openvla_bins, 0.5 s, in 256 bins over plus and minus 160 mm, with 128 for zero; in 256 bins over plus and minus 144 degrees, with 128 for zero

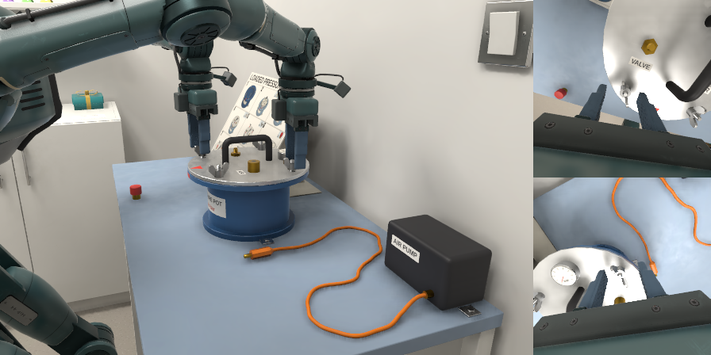R 55 -37 860, -1 94 33, 23 32 -92, 50. L -143 -70 955, 0 95 33, 47 29 -83, 50. Base. Camera 402, 0 -95 -32

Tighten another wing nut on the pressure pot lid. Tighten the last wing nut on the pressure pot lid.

144 135 103 128 128 128 116 106 119 148 128 128 128 116 128 128 128
